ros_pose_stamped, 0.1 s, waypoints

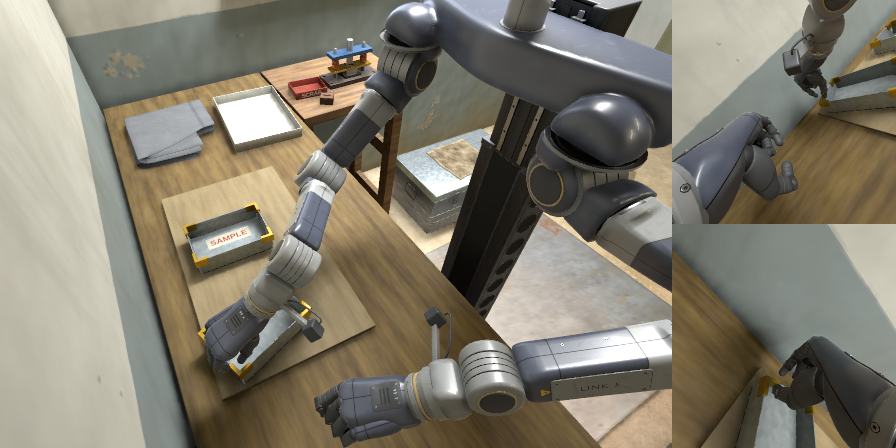R 625 83 82, 16 -9 -98, 97 18 15, 6, tips 15 32 124, 15 61 125, 6 44 74, -10 40 66, -22 39 59. L 504 268 129, 31 -15 -94, -85 40 -34, 14, tips 18 -26 106, 17 -68 108, 6 -44 74, -10 -40 66, -21 -39 59. Base. Camera 609 437 761, -33 -61 -72, -88 48 0
right_pose: {position: {x: 0.6252, y: 0.0829, z: 0.0823}, orientation: {x: 0.641, y: 0.762, z: 0.017, w: 0.093}}
right_gripper: {position: 0.0055}
right_thumb: {thumb_x: 0.0151, thumb_y: 0.0320, thumb_z: 0.1245}
right_index: {index_x: 0.0154, index_y: 0.0615, index_z: 0.1251}
right_middle: {middle_x: 0.0064, middle_y: 0.0435, middle_z: 0.0740}
right_ring: {ring_x: -0.0100, ring_y: 0.0401, ring_z: 0.0661}
right_little: {little_x: -0.0215, little_y: 0.0389, little_z: 0.0592}
left_pose: {position: {x: 0.5042, y: 0.2679, z: 0.1288}, orientation: {x: -0.529, y: 0.831, z: -0.148, w: 0.093}}
left_gripper: {position: 0.0145}
left_thumb: {thumb_x: 0.0176, thumb_y: -0.0262, thumb_z: 0.1061}
left_index: {index_x: 0.0171, index_y: -0.0679, index_z: 0.1081}
left_middle: {middle_x: 0.0063, middle_y: -0.0435, middle_z: 0.0743}
left_ring: {ring_x: -0.0099, ring_y: -0.0400, ring_z: 0.0662}
left_little: {little_x: -0.0215, little_y: -0.0391, little_z: 0.0593}
base: {forward: 0.0000, left: 0.0000, turn_left: 0.000}

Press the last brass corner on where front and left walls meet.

right_pose: {position: {x: 0.6234, y: 0.0830, z: 0.0820}, orientation: {x: 0.698, y: 0.712, z: 0.014, w: 0.071}}
right_thumb: {thumb_x: 0.0152, thumb_y: 0.0316, thumb_z: 0.1244}
right_index: {index_x: 0.0153, index_y: 0.0614, index_z: 0.1250}
right_middle: {middle_x: 0.0063, middle_y: 0.0436, middle_z: 0.0737}
right_ring: {ring_x: -0.0100, ring_y: 0.0402, ring_z: 0.0653}
right_little: {little_x: -0.0209, little_y: 0.0397, little_z: 0.0587}
left_pose: {position: {x: 0.5042, y: 0.2678, z: 0.1294}, orientation: {x: -0.529, y: 0.831, z: -0.148, w: 0.093}}
left_gripper: {position: 0.0137}
left_thumb: {thumb_x: 0.0174, thumb_y: -0.0268, thumb_z: 0.1061}
left_index: {index_x: 0.0176, index_y: -0.0673, index_z: 0.1079}
left_middle: {middle_x: 0.0063, middle_y: -0.0439, middle_z: 0.0745}
left_ring: {ring_x: -0.0099, ring_y: -0.0402, ring_z: 0.0663}
left_little: {little_x: -0.0212, little_y: -0.0392, little_z: 0.0598}
base: {forward: 0.0002, left: 0.0004, turn_left: 0.000}
